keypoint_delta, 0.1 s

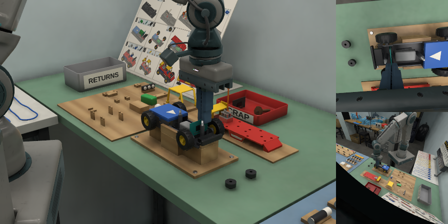R 72 386 890, 1 100 1, -62 0 79, 0. Base. Camera 476, 0 39 92, 100 1 0

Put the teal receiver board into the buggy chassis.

R503510502497500498497500498 B500500500
